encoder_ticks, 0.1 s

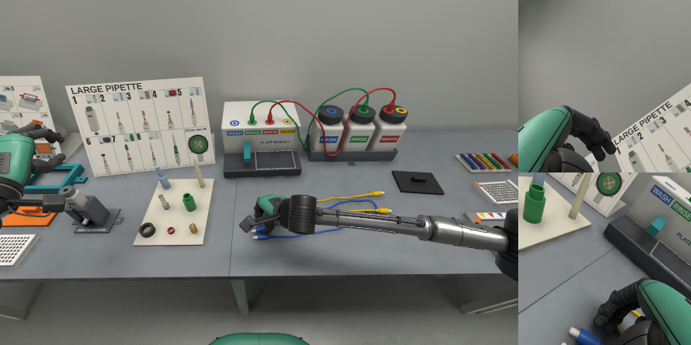R joints 58 40 -90 113 23 -57 73, 415 -12 25, -4 12 -99, 95 30 0, 22, tips 15 28 124, 24 65 126, 6 65 125, -10 40 66, -22 39 60. L joints 18 108 -54 125 -49 -57 146, 473 452 255, 81 17 -57, -56 -11 -82, 23, tips 15 -28 124, 24 -65 125, 7 -66 125, -10 -41 66, -22 -40 59. Torso joints 310. Base. Head 0 43. Camera 109 0 566, 68 0 -73, 0 -100 0
2712,2502,1019,3328,2310,1394,2881,22,15,28,124,24,65,126,6,65,125,-10,40,66,-22,39,60,2249,3279,1430,3471,1489,1403,3708,23,15,-28,124,24,-65,125,7,-66,125,-10,-41,66,-22,-40,59,310,0,0,2048,2049,2541

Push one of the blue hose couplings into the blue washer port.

2708,2493,1018,3310,2304,1402,2879,22,15,28,124,24,66,126,6,65,125,-10,40,66,-21,39,60,2249,3280,1430,3472,1489,1403,3708,23,15,-28,124,24,-65,126,7,-66,125,-10,-41,66,-21,-39,59,310,0,0,2048,2049,2540
